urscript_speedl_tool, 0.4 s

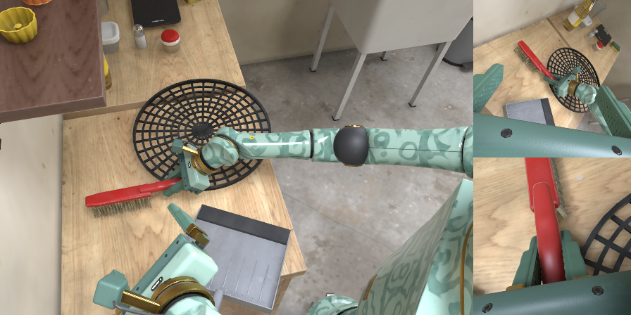R -159 899 492, -72 67 -16, -22 0 97, 22. L -112 525 195, -44 53 72, 64 -38 67, 110. Camera 1817, 2 84 55, 100 -2 0

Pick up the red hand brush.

speedl(in_tool([0.050, 0.030, -0.113, -0.02, -0.01, -0.02]), a=5) # right
rq_move(255) # right
speedl(in_tool([0.000, 0.000, 0.000, 0.00, 0.00, 0.00]), a=5) # left
rq_move(0) # left
